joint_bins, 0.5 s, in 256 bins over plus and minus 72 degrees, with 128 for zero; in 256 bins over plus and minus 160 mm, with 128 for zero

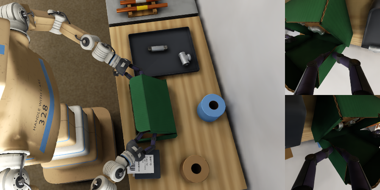R joints 23 45 -55 109 0 -21 -22, 481 -142 113, 75 56 -34, -45 82 35, 0, tips 0 -6 145, 0 9 147. L joints 15 34 -42 108 -8 -24 -30, 481 114 113, 75 -56 -34, 45 82 -35, 0, tips 0 7 145, 0 -8 147. Torso joints 526. Base. Camera 393 -334 1181, 6 33 -94, 99 -15 1

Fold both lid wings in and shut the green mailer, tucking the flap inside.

125 128 127 126 132 132 122 0 128 129 127 128 128 128 125 127 127 125 133 133 121 0 128 128 129 128 128 128 128 128 128 128
